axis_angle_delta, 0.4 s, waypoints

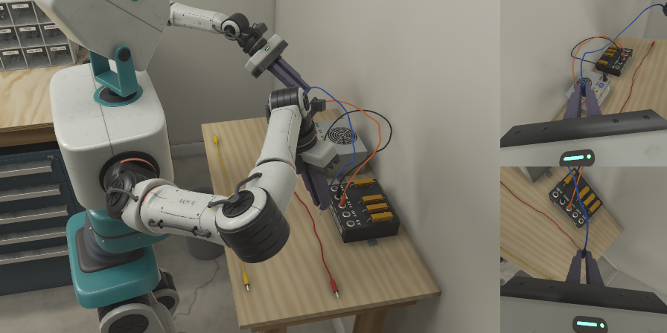R 427 -268 202, 29 -11 -95, 40 -89 23, 11. L 572 131 216, 54 -63 -56, -82 -53 -20, 11. Base. Camera 20 -934 954, 26 71 -65, 94 -35 -1

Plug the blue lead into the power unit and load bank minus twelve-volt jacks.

right position: 7.7 2.0 -0.2; rotation: 0.44 -0.77 -0.46 28.1; gripper: 0.0
left position: 0.2 -3.3 -0.4; rotation: -0.82 -0.41 0.41 26.6; gripper: 0.0
base: 0.0 0.0 0.0
